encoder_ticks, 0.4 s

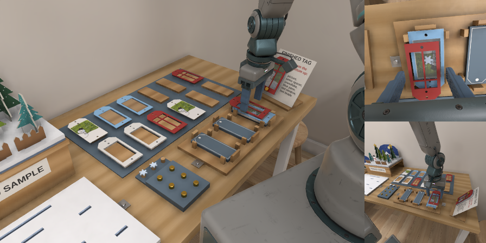R joints 22 39 2 118 -2 21 -39, 481 -158 48, 4 -1 -100, -34 94 -2, 68. Torso joints 560. Base. Camera -57 378 496, 71 -40 -58, -49 -87 1
2302,2491,2069,3389,2025,2287,1604,68,560,0,0,2048

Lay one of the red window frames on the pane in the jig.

2293,2512,2063,3383,2023,2260,1610,68,560,0,0,2048
